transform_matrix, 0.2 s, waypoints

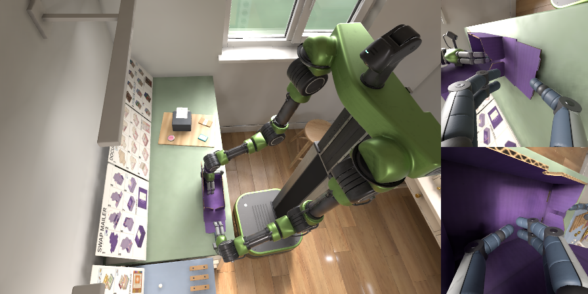R 468 -77 22, 5 56 -83, -11 82 56, 4, tips 0 -10 144, 12 11 147, -12 11 147. L 466 143 44, 5 -82 -57, 12 57 -81, 49, tips 0 35 146, 12 -31 147, -12 -31 147. Base. Camera 591 452 1387, -15 -51 -85, -98 18 6
right matrix: -0.993 -0.109 0.049 0.468 -0.063 0.825 0.562 -0.077 -0.102 0.555 -0.826 0.022; gripper: 0.004; thumb: 0.000 -0.010 0.144; index: 0.012 0.011 0.147; middle: -0.012 0.011 0.147
left matrix: -0.992 0.119 0.045 0.466 0.031 0.571 -0.821 0.143 -0.124 -0.812 -0.570 0.044; gripper: 0.049; thumb: 0.000 0.035 0.146; index: 0.012 -0.031 0.147; middle: -0.012 -0.031 0.147
base: 0.000 0.000 0.000

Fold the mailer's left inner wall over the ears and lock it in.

right matrix: -0.993 -0.109 0.045 0.466 -0.066 0.829 0.556 -0.079 -0.097 0.549 -0.830 0.011; gripper: 0.039; thumb: 0.000 -0.045 0.151
left matrix: -0.991 0.122 0.058 0.466 0.026 0.595 -0.803 0.134 -0.132 -0.795 -0.593 0.056; gripper: 0.036; thumb: 0.000 0.032 0.145; index: 0.012 -0.031 0.146; middle: -0.012 -0.031 0.146
